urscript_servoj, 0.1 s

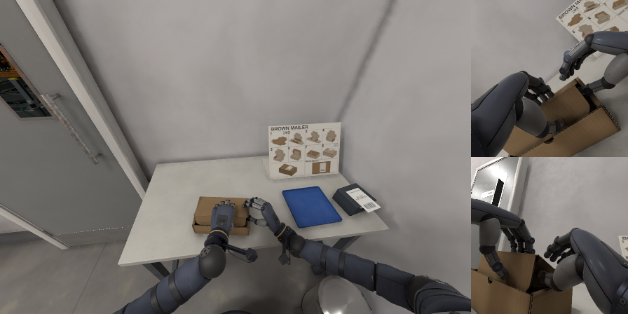R joints 13 46 -59 93 43 43 21, 476 -100 889, 52 80 -29, 50 0 87, 25, tips 16 26 124, 21 66 125, 5 66 126, -13 66 122, -28 67 109. L joints 14 17 -62 115 -34 -64 58, 463 -36 885, 51 -14 -85, -82 22 -53, 44, tips 16 -15 125, 21 -74 126, 4 -74 125, -13 -71 122, -28 -71 109. Torso joints 735. Base. Camera 134 -11 1457, 76 -11 -64, -14 -99 0
servoj([0.2247, 0.7969, -1.0271, 1.6258, 0.7422, 0.7550, 0.3586]) # right
rq_move(189) # right
set_thumb([0.016, 0.026, 0.124]) # right
set_index([0.021, 0.066, 0.125]) # right
set_middle([0.005, 0.066, 0.126]) # right
set_ring([-0.013, 0.066, 0.122]) # right
set_little([-0.028, 0.067, 0.109]) # right
servoj([0.2511, 0.2964, -1.0763, 2.0149, -0.5901, -1.1092, 1.0128]) # left
rq_move(139) # left
set_thumb([0.016, -0.015, 0.125]) # left
set_index([0.021, -0.074, 0.126]) # left
set_middle([0.004, -0.074, 0.125]) # left
set_ring([-0.013, -0.071, 0.122]) # left
set_little([-0.028, -0.071, 0.109]) # left
set_torso([0.735])
set_base([0.000, 0.000, 0.0000])

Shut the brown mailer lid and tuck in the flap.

servoj([0.1990, 0.8762, -1.0081, 1.6755, 0.7518, 0.7778, 0.3838]) # right
rq_move(184) # right
set_thumb([0.014, 0.024, 0.125]) # right
set_middle([0.004, 0.065, 0.126]) # right
set_ring([-0.013, 0.067, 0.122]) # right
servoj([0.2527, 0.2965, -1.0758, 2.0098, -0.5870, -1.1060, 1.0132]) # left
rq_move(178) # left
set_thumb([0.015, -0.020, 0.124]) # left
set_index([0.021, -0.070, 0.125]) # left
set_middle([0.004, -0.072, 0.125]) # left
set_ring([-0.013, -0.070, 0.122]) # left
set_little([-0.028, -0.070, 0.109]) # left
set_base([0.000, 0.000, 0.0003])
